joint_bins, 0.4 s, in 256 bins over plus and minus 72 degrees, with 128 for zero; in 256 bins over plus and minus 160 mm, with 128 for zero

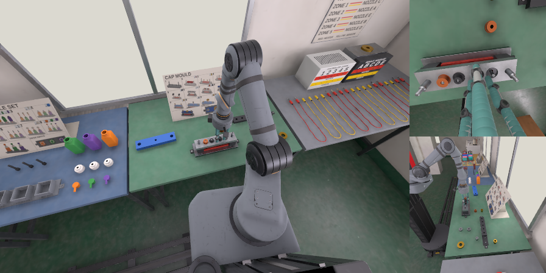R joints 22 -33 48 123 -3 11 -33, 508 5 95, 0 0 -100, 68 -73 0, 34. Torso joints 872. Base. Head -8 57. Camera 10 159 893, 54 -7 -84, -13 -99 0

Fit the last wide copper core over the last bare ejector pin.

128 130 120 125 125 140 123 68 128 128 128 128 128 128
